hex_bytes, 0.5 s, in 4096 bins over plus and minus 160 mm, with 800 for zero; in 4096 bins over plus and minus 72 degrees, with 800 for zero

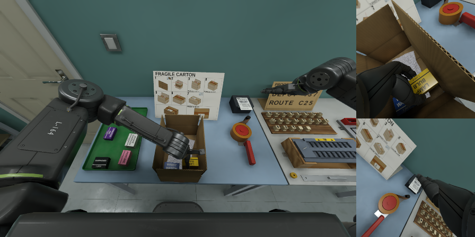R 400 385 370, 0 99 -17, 1 17 99, 24, tips 47 87 62, 22 120 81, 3 129 86, -15 119 85, -33 104 70. L 43 562 188, 19 88 -44, -6 -43 -90, 39, tips 13 -15 104, 18 -66 105, 4 -66 105, -11 -66 102, -23 -63 92. Base. Head 0 52. Camera 1528, 0 79 61, 100 0 0

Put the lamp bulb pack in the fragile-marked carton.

800800800800800800B1A8008008008008008008008008008008008008008008007906F9A1F800800800B377FF8438108017DD80A7FF7E580A8037EE80A800800800800800800800800
